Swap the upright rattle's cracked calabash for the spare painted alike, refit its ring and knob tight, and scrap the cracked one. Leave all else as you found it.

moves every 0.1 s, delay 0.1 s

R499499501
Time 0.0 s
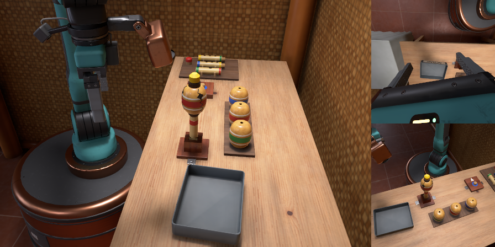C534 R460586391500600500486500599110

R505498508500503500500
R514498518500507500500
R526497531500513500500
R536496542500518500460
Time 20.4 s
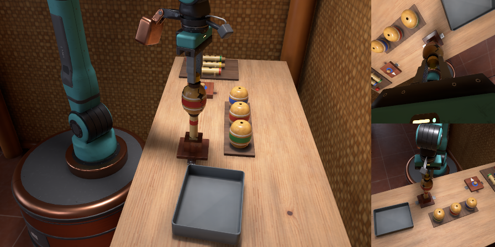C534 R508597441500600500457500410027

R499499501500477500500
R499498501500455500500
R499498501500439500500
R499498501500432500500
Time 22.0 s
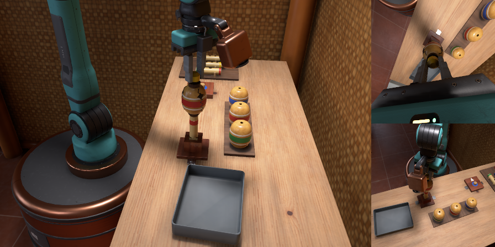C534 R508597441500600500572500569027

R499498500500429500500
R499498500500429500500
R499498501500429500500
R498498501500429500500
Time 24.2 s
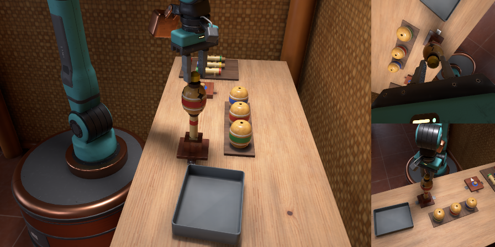C534 R508596441500600500419500441036

R499499501500563500500
R499499500500569500500
R499498500500571500500
R498498501500571500500
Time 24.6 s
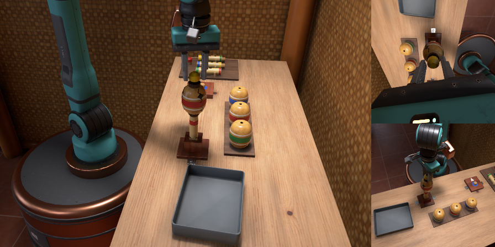C534 R508597441500600500400500497036

R498498501500571499500
R499499501500571499500
R499499501500571499500
R499499501500571500500
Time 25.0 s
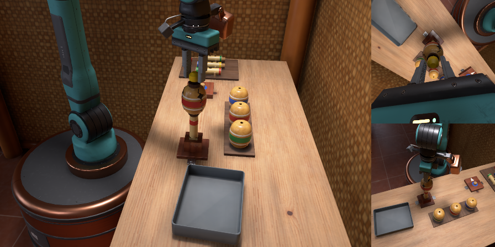C534 R508596441500600500431500572036

R499499501500571500500
R499499501500571500500
R499499501499571500500
R499498501499570500500
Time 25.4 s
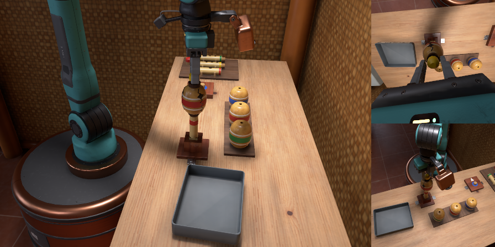C534 R508597441500600501517500599036

R499498501499570500500
R499498501500571500500
R499499501500571500500
R499499501500571500500
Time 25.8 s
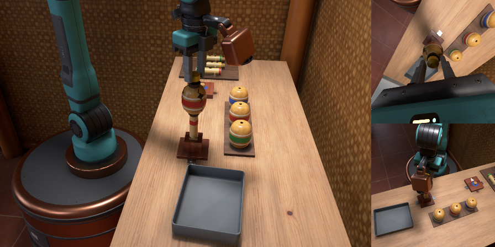C534 R508596441500600500578500563036

R499499501499571500500
R498499501499571500500
R498499501500571500500
R499499501500571500500
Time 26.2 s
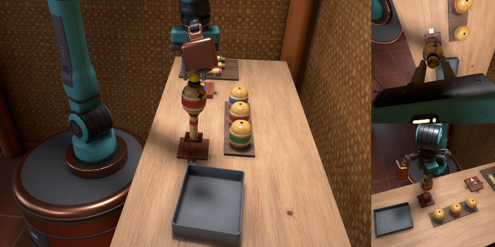C534 R508596441500600500599500485036

R499498500500571500500
R499498500500570500500
R499498501500570500500
R499499501500571500500
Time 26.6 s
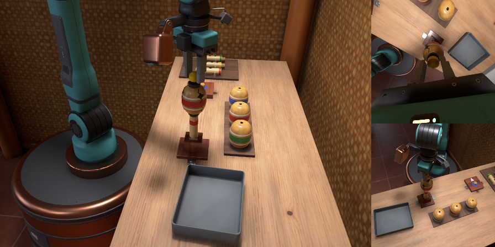C534 R508596441500600500556500417036

R499499501500571500500
R499499501501567500500
R499499501501548500500
hold
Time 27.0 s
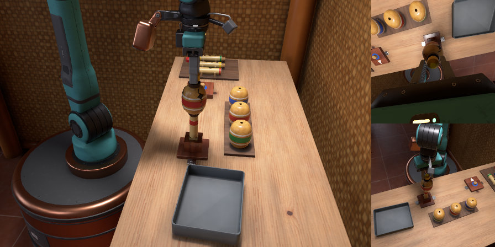C534 R508596441500600500470500405036

hold
R499498501500502500464
hold
hold
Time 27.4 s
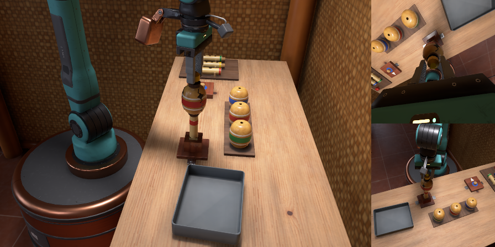C534 R508596441500600500457500410028

hold
R499499500500496500500
R499499500500477500500
R499499501500455500500
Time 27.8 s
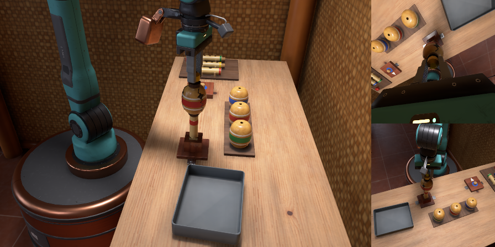C534 R508596441500600500458500409027

R499498501500439500500
R499498501500432500500
R499498501500430500500
R498498501500429500500
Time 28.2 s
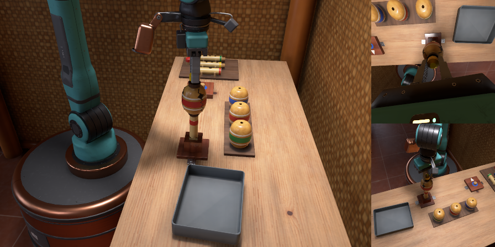C534 R508596441500600500516500401027

R498498501500429499500
R498498501500429499500
R499498501500429500500
R499498501500429500500
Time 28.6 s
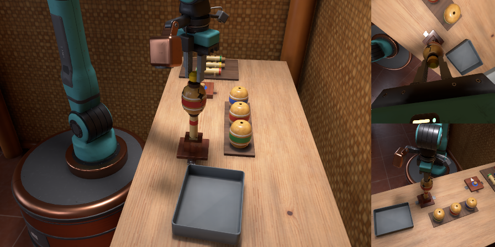C534 R508596441500600500584500445027

R499498501500429500500
R498498501500429499500
R498498501500429499500
R499498501500429500500
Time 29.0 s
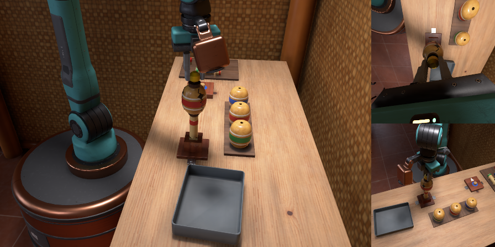C534 R508596441500600500597500525027

R499498501500429500500
R499498501500429500500
R498498501500429500500
R499498501500429500500
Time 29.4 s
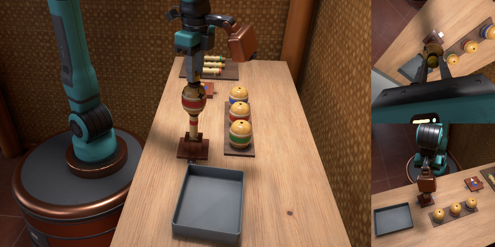C534 R508596441500600500547500588027

R499498500500429500500
R499498500500429500500
R499498500500429500500
R499498501500430500500
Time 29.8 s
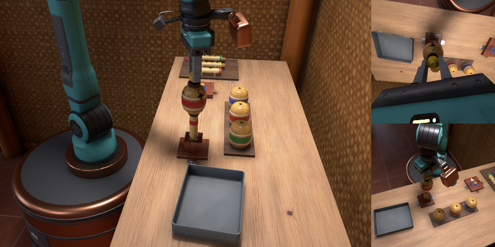C534 R508596441500600500458500591027

R499498501500430500500
R499498501500429500500
R499498501500429500500
R499498501500429500500
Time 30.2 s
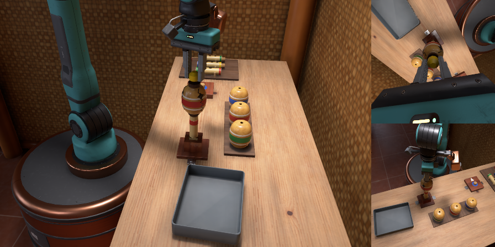C534 R508596441500600500408500540027

R499498501500429500500
R499498501500433500510
R499498501500452500509
R499499501500474500500
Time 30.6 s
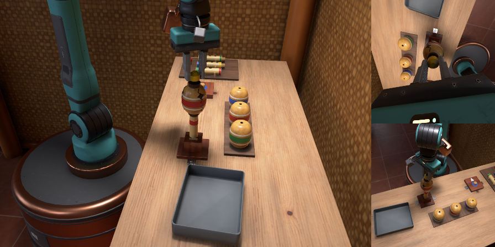C534 R508596441500600500412500453037

hold
hold
hold
hold
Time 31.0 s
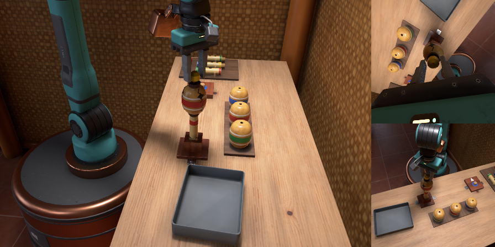C534 R508596441500600500420500441036

R499498500500522500500
R499498500500545500500
R499498500500561500500
R498499501500567500500
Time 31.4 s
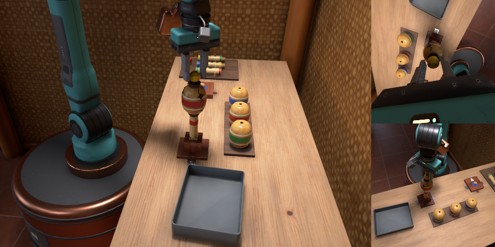C534 R508596441500600500406500467036

R498499501500568500500
R498499501500569500500
R499499501500569500500
R499499501500569499500
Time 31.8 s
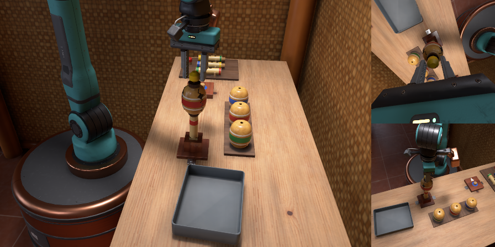C534 R508596441500600500410500544036

R499499501500568499500
R499498501499568500500
R499498501500568500500
R499499501500568500500
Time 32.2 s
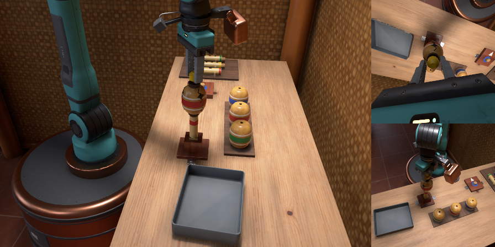C534 R508596441500600500469500595036

R499499501500569499500
R499499501499569500500
R499498501499569500500
R499499501499568500500
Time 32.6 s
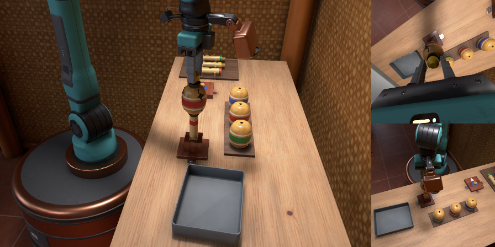C534 R508596441500600500555500583036

R499499501500568500500
R499499501500568500500
R499498501500569500500
R499498501500569500500
